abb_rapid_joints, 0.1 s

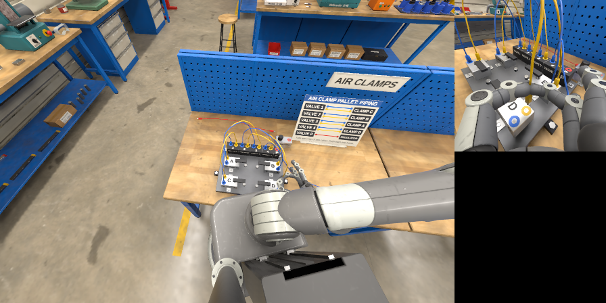R joints 98 58 1 133 35 82 -124, 260 -187 130, 86 44 -25, 45 -89 1, 0, tips 0 -11 157, 30 94 177, 0 5 160, -30 95 177. Torso joints 877. Base. Camera 7 143 891, 51 -10 -85, -19 -98 0
MoveAbsJ [98.1,58.3,0.6,133.1,35.1,81.7,-123.9], vmax, fine, tool0;
g_MoveTo 0.0;
Set_thumb [0.0,-10.6,157.4];
Set_index [30.3,94.2,176.7];
Set_middle [0.0,5.4,159.8];
Set_ring [-30.3,94.6,176.6];
Set_torso [876.8];
Set_base [0.0,0.0,0.0];

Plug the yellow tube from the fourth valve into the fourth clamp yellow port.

MoveAbsJ [97.9,58.1,0.6,133.2,35.1,81.5,-123.9], vmax, fine, tool0;
g_MoveTo 0.4;
Set_thumb [0.0,12.7,139.7];
Set_index [30.3,94.2,176.8];
Set_middle [0.0,-30.8,126.9];
Set_ring [-30.3,93.8,176.4];
